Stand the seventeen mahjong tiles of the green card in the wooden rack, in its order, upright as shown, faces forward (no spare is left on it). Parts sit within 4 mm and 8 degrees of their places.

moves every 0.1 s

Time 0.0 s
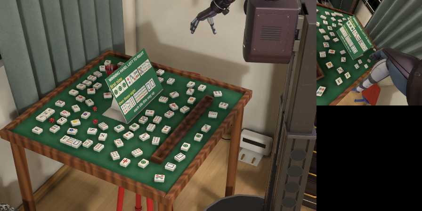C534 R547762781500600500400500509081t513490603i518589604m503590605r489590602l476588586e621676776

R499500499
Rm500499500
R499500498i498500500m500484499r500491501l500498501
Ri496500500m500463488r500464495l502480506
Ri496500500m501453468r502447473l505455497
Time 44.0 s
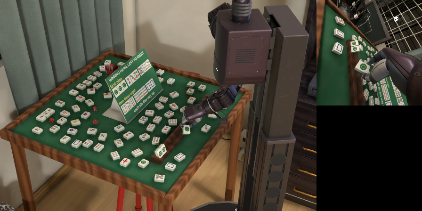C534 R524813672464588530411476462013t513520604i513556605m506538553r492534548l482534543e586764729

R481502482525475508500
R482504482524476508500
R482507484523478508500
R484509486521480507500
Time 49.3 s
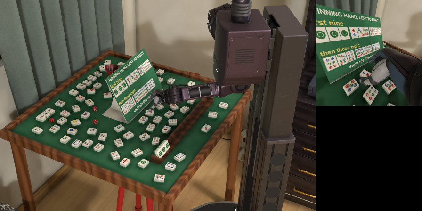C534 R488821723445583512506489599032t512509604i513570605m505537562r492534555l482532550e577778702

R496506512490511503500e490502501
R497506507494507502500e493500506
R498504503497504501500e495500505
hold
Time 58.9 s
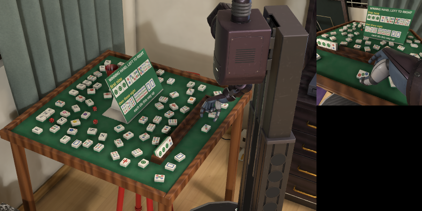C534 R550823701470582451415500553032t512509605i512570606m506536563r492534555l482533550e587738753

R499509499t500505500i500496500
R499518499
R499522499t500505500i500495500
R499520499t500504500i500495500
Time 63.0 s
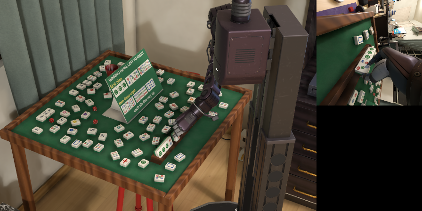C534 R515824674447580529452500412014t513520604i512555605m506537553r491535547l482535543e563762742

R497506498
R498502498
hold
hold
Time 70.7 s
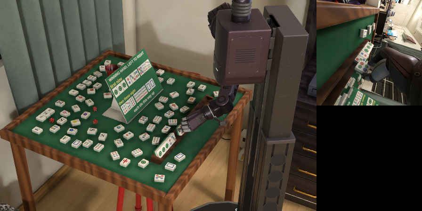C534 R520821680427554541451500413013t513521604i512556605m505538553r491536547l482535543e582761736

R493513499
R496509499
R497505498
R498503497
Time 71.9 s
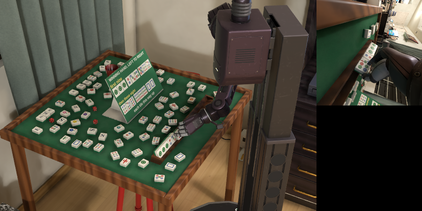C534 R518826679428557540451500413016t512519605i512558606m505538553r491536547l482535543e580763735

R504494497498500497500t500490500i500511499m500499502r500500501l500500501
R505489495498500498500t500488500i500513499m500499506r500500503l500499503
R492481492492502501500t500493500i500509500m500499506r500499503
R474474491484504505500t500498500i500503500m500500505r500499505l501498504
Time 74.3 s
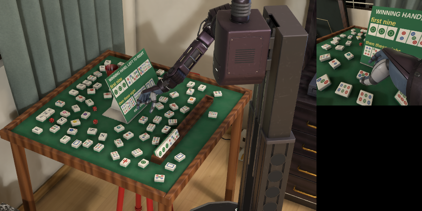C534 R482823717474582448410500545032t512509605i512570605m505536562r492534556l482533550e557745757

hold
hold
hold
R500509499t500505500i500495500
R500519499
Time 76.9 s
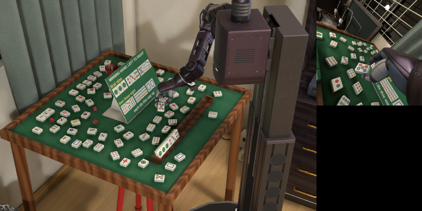C534 R501806702471596497407471478014t513520604i513555605m505537553r492534549l482534543e556735762

R530500475529475508500
R529504476529475508500r500501499l500501499
R529508476529475509500
R529513477528476508500
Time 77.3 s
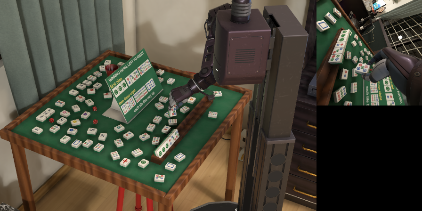C534 R513807693455586523426479436014t513520604i513555605m505538553r492535548l482535543e561743758

R527518479527477507500
R522523483522481506500
R516525487517486505500
R509522492510492503500
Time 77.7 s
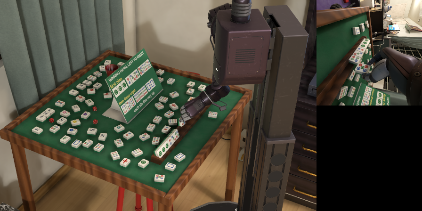C534 R523816687439571534448497414014t513520604i513555605m505538553r492535547l482535542e566752751

R504516496504496501500
R501509499
hold
hold
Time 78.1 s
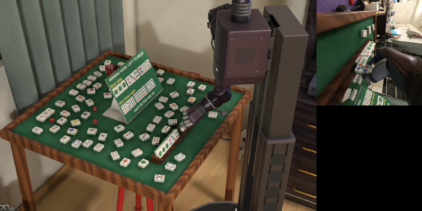C534 R524820686437569535452500413014t513520604i513555605m505538553r492535547l482535542e567754749

hold
hold
R496507499
R493513499
R493513499
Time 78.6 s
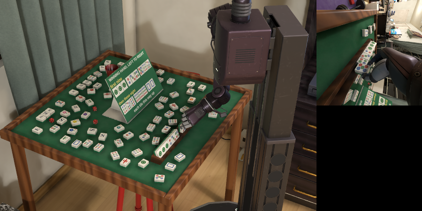C534 R522823686437569535451500413014t513520604i513555605m505538553r492535547l482535542e567756748

R495509498
R497505498
R498503498
R499501498
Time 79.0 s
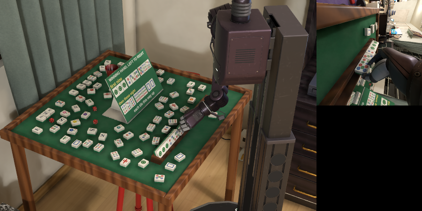C534 R521826686437570535451500413014t513520604i513555605m505538553r492535547l482535542e566757747

hold
hold
R500500499500500499500t501510498i501491498
R500499499499500497500t500499500i500499500
R499499499498500497500t500498500i500502500
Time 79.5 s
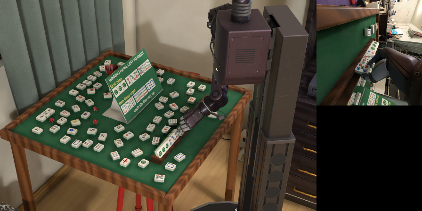C534 R521826685438571534451500413015t513519605i513556606m505538553r492535547l482535542e566757747

R500498499498500497500t500496500i500504500
R503494497499500497500t500491500i500511500m500499502r500500501l500499501
R505488496498499497500t500490500i500513500m500500505r500500503l500498504
R500479499494491497500t500494500i500509500m500499506r500499503l500499503
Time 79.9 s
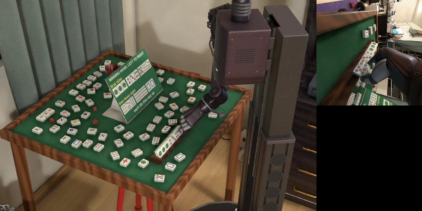C534 R522823685441574532452500412028t513511605i513566606m505537555r492535549l482534544e565755749

R491473504490482496500m500500505r500499505l501498503
R483475508486473494500m500500504l501499504
R481481509485469492500m500500503r500499504
R486490507490476493500r500500502
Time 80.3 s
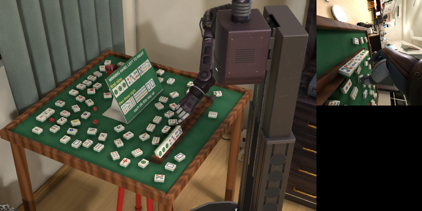C534 R517813686443582497484485402032t513509605i513570606m505537561r492534554l482532549e554737761

R491495504495484495500r500500502l500500501
R494497502497489497500l500500501
R494498501498490497500
R493498501498490497500
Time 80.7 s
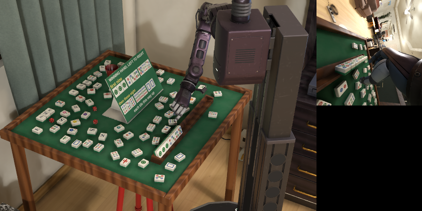C534 R514812687450584481503480402032t513509605i513570606m505536562r492534556l482533550e550732763

R492498501498490497500
R492498501498489497500
R494498502498489496500
R494498502499489496500
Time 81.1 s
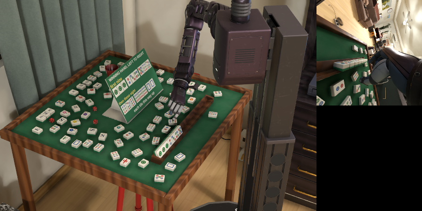C534 R511811688457586472517477404032t513509605i513570606m505536562r492534556l482533550e538727763

R494498502499489496500e478491496
R491498502499485495500e474491494
R488499502500479494500e467491490
R485499504502476493500e465493487
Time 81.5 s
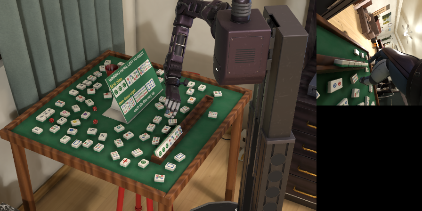C534 R508810689470588462536474411032t513509605i513570606m505536562r492534556l482533550e526723760

R483499505505473491500e463494483
R480500505509468490500e459498477
R478501505514467490500e456502470
R478503504518469490500e459505466
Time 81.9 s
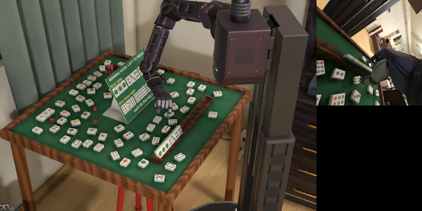C534 R501811692498594466568477431032t513509605i513570606m505536562r492534556l482533550e510722751

R480503502521473492500e462505464
R483505500522478494500e466504463
R483508500524481494500e466506456
R483512500527483495500
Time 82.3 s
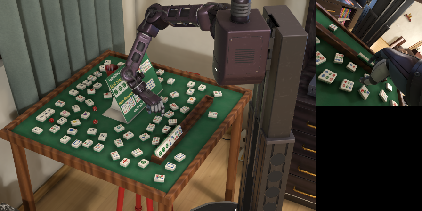C534 R494813695513599495585486450032t513509605i513570606m505536562r492534556l482533550e495724734

R484515499527486497500
R487517499524490498500
R493517499517494499500
R497516499510497500500
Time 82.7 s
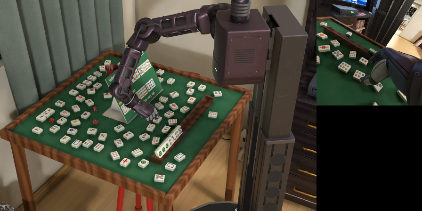C534 R487820697516592536593498464032t513509605i513570606m505536562r492534556l482533550e487730715

R499511499
R501505499501500500500
hold
hold
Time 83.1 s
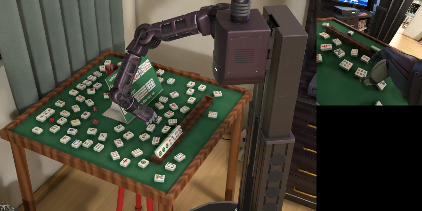C534 R487823697515591539593500464032t513509605i513570606m505536562r492534556l482533550e487733711

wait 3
R501499500
R502499500
hold
hold
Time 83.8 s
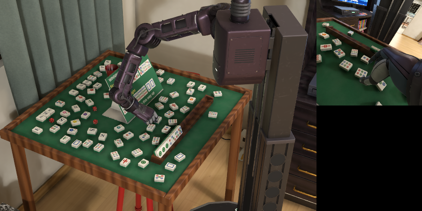C534 R487823697515591539593500464032t513509605i513570606m505536562r492534556l482533550e487732712

R501501499t500501500
R502508500t500505500i500496500
R502516500
R501520499t500505500i500496500
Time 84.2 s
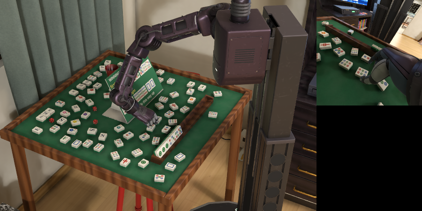C534 R487826697515591539593500464027t513512605i513567606m505536562r492534556l482533550e488735710

R501520499t500504500i500495500
R501516499t500504500i500494500
R501511499t500504500i500494500
R500505499t500504500i500494500
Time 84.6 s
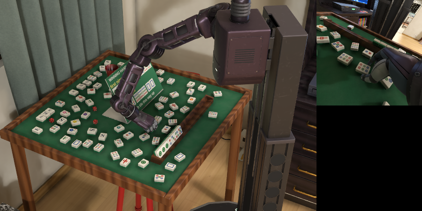C534 R487833697515591539593500464019t513517605i513561606m505536562r492534556l482533550e490742706

Rt500504500i500493500
Rt500505500i500493500
Rt500501499i500497499
Rt500508498i501491497m500500499r500500499l500500499
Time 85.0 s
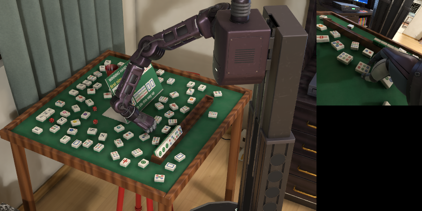C534 R487834697515591539593500464015t513519605i512557606m505536562r492534556l482533550e490742706

R501498500t501515496i502485495m500500497r500500497l500500498
R501489500t502520495i503483494l501500498
R501477499m500500497l501500498
R504465499496501501500i503483494m500500497r500500498l501501498
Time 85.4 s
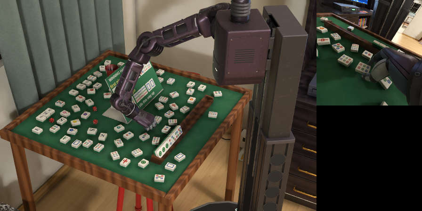C534 R487829697515591539593500464013t513520604i513555605m505537559r492534553l483533548e489738709

R509458500489504502500r500500498
R517459501480510505500m500500497r500500498l500500498
R523463501473515508500e534472576
R526471500472520511500m500500498r500500498l500500498e549483575
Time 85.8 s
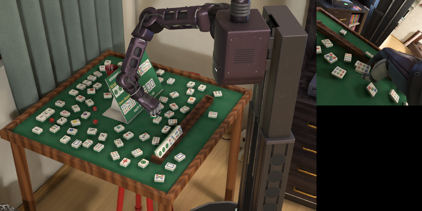C534 R492815696512597519590497456013t513520605i513555605m505537556r492534551l483533546e494723733

R527480500474524512500e555488564
R526487499477526513500m500501498r499500498e558493552
R526491498480529514500
R525494498484531514500
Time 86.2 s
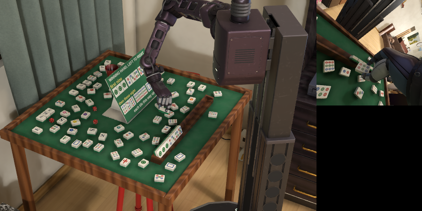C534 R503807695490597479567491426014t513520605i513555605m505537553r492534549l482533544e517719757

R525497498488531514500r500501499l500501499
R521499498492526512500
R515500497495522509500
R511501497498517507500
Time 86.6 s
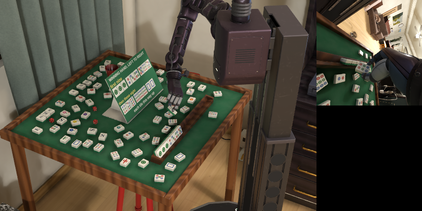C534 R511806694464590474536488407014t513520605i513555605m505538553r492535548l482534543e536718764

R509501499500512505500
R506501499500508503500
R504501498500507503500r500501499l500501499
R504500498500506503500
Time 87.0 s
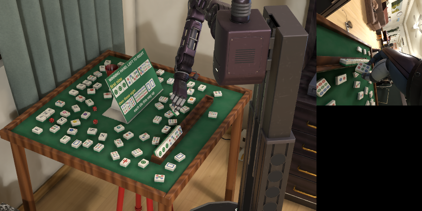C534 R514806694456587480523490403014t513520605i513555605m505538553r492535548l482535543e543720766

R505500498500506503500
R504501497500506503500
R504501498500507503500
R505502497500510504500
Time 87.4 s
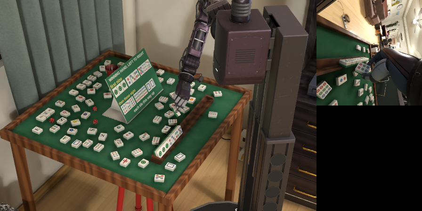C534 R516806694451586484514490401014t513520605i513555605m505538553r492535547l482535542e553724766

R509503497501513505500
R512505497503518507500
R516508496505524510500
R518512495506528512500
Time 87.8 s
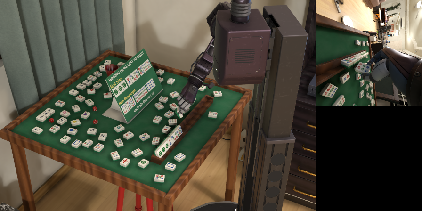C534 R520808693440580501489493401014t513520605i513555605m505538553r492535547l482535542e581735758

R518516494508528511500
R516520494508525509500
R510519494506518506500
R505516495503511504500
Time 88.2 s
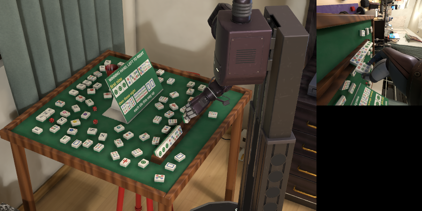C534 R527815693436570531456500410014t513520605i513555605m505538553r492535547l482535542e613746724

R501513498502505502500t503519494r500501500
R501511498501502501500
R500507499500501500500
hold
